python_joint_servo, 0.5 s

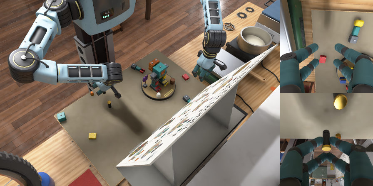R joints 87 60 -109 122 -77 87 -32, 271 -216 947, -50 -1 -87, 3 -100 0, 8, tips 19 -12 129, 19 12 130, -19 5 128, -19 -4 127. L joints 94 32 -104 77 -84 79 -44, 553 169 986, 0 0 -100, 3 -100 0, 31, tips 19 24 131, 19 -24 131, -19 -23 131, -19 23 131. Torso joints 766. Base. Camera 853 -526 1796, -42 40 -81, 67 74 2
right.servo_j([1.520, 1.047, -1.909, 2.134, -1.346, 1.523, -0.553])
right.gripper.move(0.008)
right.move_thumb(0.019, -0.012, 0.129)
right.move_index(0.019, 0.012, 0.130)
right.move_middle(-0.019, 0.005, 0.128)
right.move_ring(-0.019, -0.004, 0.127)
left.servo_j([1.634, 0.560, -1.815, 1.349, -1.471, 1.376, -0.764])
left.gripper.move(0.031)
left.move_thumb(0.019, 0.024, 0.131)
left.move_index(0.019, -0.024, 0.131)
left.move_middle(-0.019, -0.023, 0.131)
left.move_ring(-0.019, 0.023, 0.131)
torso.move(0.766)
base.move(0.000, 0.000, 0.000)

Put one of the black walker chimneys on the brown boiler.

right.servo_j([1.634, 0.600, -1.740, 1.887, -1.070, 1.600, -0.346])
right.gripper.move(0.000)
right.move_thumb(0.019, 0.012, 0.116)
right.move_index(0.019, -0.024, 0.106)
right.move_middle(-0.019, -0.022, 0.108)
right.move_ring(-0.019, 0.023, 0.107)
left.servo_j([1.637, 0.563, -1.814, 1.353, -1.470, 1.379, -0.763])
left.move_index(0.019, -0.023, 0.131)
torso.move(0.765)
